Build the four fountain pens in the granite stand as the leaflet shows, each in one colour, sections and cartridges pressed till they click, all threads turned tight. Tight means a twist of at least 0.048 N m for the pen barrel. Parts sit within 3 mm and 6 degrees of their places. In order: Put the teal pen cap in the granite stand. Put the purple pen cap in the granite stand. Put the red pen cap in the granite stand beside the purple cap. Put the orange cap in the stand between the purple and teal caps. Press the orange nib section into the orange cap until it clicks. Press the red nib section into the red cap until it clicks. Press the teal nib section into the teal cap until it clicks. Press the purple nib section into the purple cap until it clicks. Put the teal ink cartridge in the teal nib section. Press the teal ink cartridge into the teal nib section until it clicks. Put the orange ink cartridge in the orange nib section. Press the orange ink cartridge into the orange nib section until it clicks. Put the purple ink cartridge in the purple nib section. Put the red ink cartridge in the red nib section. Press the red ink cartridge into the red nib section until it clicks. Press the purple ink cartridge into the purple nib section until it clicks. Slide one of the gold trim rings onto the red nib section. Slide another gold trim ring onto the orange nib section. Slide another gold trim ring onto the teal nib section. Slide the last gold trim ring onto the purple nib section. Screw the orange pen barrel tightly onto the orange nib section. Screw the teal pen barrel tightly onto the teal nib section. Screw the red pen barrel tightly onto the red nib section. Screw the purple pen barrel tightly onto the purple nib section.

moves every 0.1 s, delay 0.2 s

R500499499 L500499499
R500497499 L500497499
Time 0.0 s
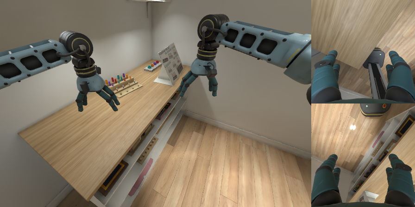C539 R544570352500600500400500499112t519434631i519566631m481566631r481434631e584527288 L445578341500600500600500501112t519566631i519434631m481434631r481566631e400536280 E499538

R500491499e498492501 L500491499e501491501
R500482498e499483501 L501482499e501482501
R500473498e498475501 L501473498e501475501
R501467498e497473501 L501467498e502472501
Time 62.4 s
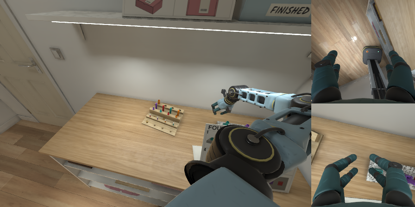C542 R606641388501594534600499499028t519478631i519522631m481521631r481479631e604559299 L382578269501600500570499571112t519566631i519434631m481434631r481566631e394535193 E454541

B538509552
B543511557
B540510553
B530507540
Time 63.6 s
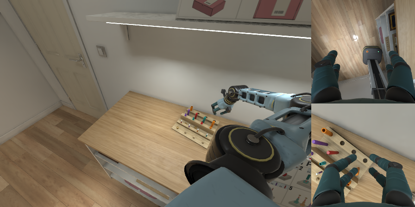C542 R604642388500594534600500500028t519478631i519522631m481521631r481479631e601559299 L381577270500600500570500571112t519566631i519434631m481434631r481566631e390535195 E454541

hold
hold
hold
hold
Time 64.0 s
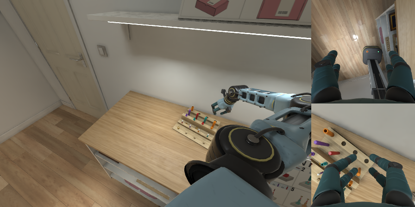C542 R604642388500594534600500499028t519478631i519522631m481521631r481479631e602559299 L381577269500600500570500571112t519566631i519434631m481434631r481566631e391535195 E454541

hold
R493494504500497500500
R484490510500494500500
R470495521500489500500
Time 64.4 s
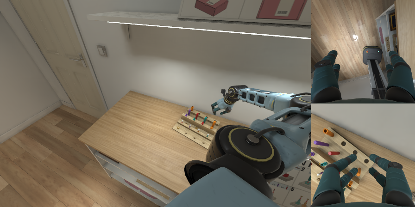C542 R604642388500594534600500500028t519478631i519522631m481521631r481479631e602559299 L381577269500600500570500571112t519566631i519434631m481434631r481566631e391535194 E454541

R457505529500485500500
R449512535500482500500
R447515537500481500500
R450516535501482500500
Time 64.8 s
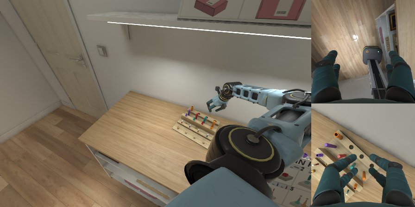C542 R593642396495594534599500513028t519478631i519522631m481521631r481479631e596560309 L381577270500600500570500571112t519566631i519434631m481434631r481566631e391535195 E454541

R457519530501484500500
R471524520501489500500
R484526510
R494518503501498500500
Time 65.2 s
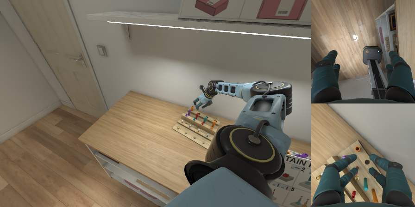C542 R576649408488594532594500534028t519478631i519522631m481521631r481479631e584562323 L381577269500600500570500571112t519566631i519434631m481434631r481566631e391535194 E454541

R499509499
hold
hold
hold
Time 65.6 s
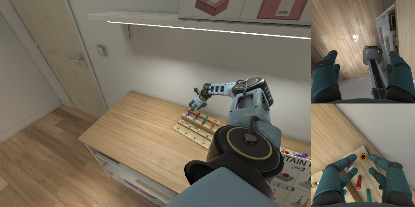C542 R574655410487594532593500537028t519478631i519522631m481521631r481479631e580563327 L381577269500600500570500571112t519566631i519434631m481434631r481566631e391535194 E454541

R500504499
R500509499
R501513498
R500514498
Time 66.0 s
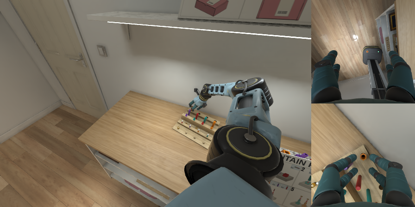C542 R574656410487594532593500537028t519478631i519522631m481521631r481479631e579563327 L381577269500600500570500571112t519566631i519434631m481434631r481566631e391535194 E454541

R501509498
hold
hold
Rt500506500i500494500m500496501r500504501
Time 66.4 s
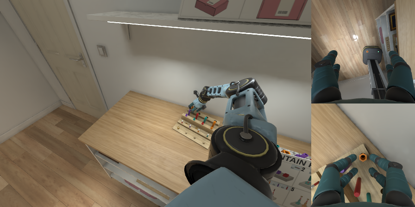C542 R574660410487594532593500537028t519478631i519522631m481521631r481479631e577565329 L381577269500600500570500571112t519566631i519434631m481434631r481566631e391535194 E454541

hold
Ri500494500m500495500r500504500
Rt500506500i500494500m500494500r500506500
Rt500506500i500494500m500494500r500506500
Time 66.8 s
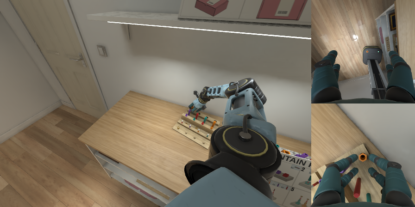C542 R574660410487594532593500537018t519483631i519518631m481519632r481482631e577565329 L381577269500600500570500571112t519566631i519434631m481434631r481566631e391535194 E454541

Ri500494500m500494500
Rt500500499i500499500m500494500r500506500
Ri500499499m500494500r500506500
Rm500494500r500506500
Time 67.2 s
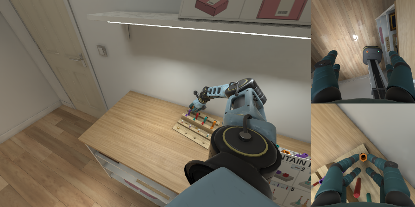C542 R574660410487594532593500537013t519486632i519515632m481512631r481488631e577565329 L381577269500600500570500571112t519566631i519434631m481434631r481566631e391535194 E454541

Rm500494500r500506500
Rt500504499i500492498m500495498r500504498
Rt500509497i500485494m500489494r500511494
Rt500513494i500478490m500483489r500517489
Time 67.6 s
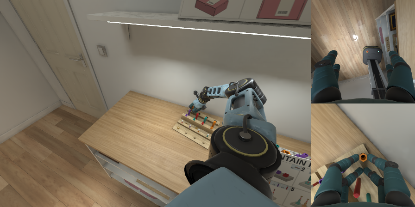C542 R574660410487594532593500537014t519485631i519515632m481507632r481493632e577565329 L381577269500600500570500571112t519566631i519434631m481434631r481566631e391535194 E454541

Rt500514494m500483490r500517490
Ri500479490
hold
hold
